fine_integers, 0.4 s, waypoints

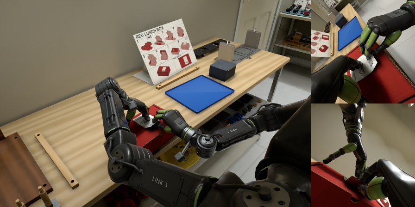R 545 -28 896, 85 5 -52, 52 2 86, 0, tips 15 42 123, 20 54 124, 4 55 124, -12 52 121, -27 54 109. L 595 30 892, 0 5 -100, -5 100 5, 96, tips 15 12 123, 21 -105 125, 4 -106 125, -12 -107 122, -28 -104 103. Base. Camera 28 436 1482, 61 -54 -58, -68 -73 -3
54549,-2815,89555,15655,16450,9299,0,1503,4244,12318,2029,5426,12373,373,5489,12430,-1238,5188,12116,-2720,5392,10940,59456,3002,89193,-708,31391,819,9600,1513,1245,12274,2084,-10462,12459,444,-10569,12464,-1247,-10711,12170,-2775,-10376,10255,0,0,0

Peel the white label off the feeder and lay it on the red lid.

54741,-2804,89850,15656,16454,9303,54,1502,4031,12322,2030,5628,12371,371,5695,12441,-1238,5388,12116,-2724,5502,10930,59351,3159,88575,-837,31482,1114,9600,1518,1256,12270,2177,-10777,12381,389,-10639,12531,-1241,-10709,12172,-2803,-10526,10211,1,80,0
